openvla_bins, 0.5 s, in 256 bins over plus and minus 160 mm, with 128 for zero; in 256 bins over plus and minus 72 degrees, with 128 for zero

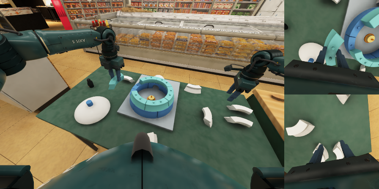R 482 4 519, 0 70 72, 50 -62 61, 54. L -148 -93 535, 0 70 71, 91 29 -29, 32. Base. Head 0 46. Camera 480, 0 -70 -72

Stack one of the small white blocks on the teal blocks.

196 151 121 128 122 121 126 204 124 128 129 124 125 3 128 128 128 128 128
